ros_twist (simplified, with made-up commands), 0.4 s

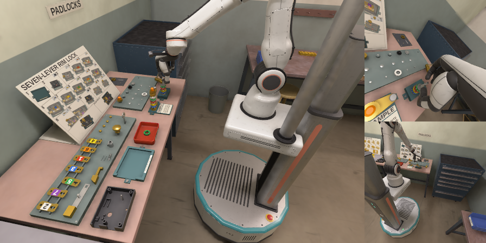R 576 -8 921, 0 0 -100, 70 -71 0, 17, tips 24 40 154, 24 93 156, 9 62 105, -14 57 93, -30 55 85. Base. Camera 148 850 1443, 26 -72 -65, -93 -36 3

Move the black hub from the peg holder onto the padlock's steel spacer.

twist: {linear: {x: 0.007, y: 0.001, z: 0.074}, angular: {x: 0.00, y: 0.00, z: 0.00}}
gripper: {position: 0.017}
thumb: {thumb_x: 0.000, thumb_y: 0.000, thumb_z: 0.000}
index: {index_x: 0.000, index_y: 0.000, index_z: 0.000}
middle: {middle_x: 0.000, middle_y: 0.000, middle_z: 0.000}
ring: {ring_x: 0.000, ring_y: 0.000, ring_z: 0.000}
little: {little_x: 0.000, little_y: 0.000, little_z: 0.000}
cmd_vel: {linear: {x: 0.000, y: 0.000}, angular: {z: 0.000}}
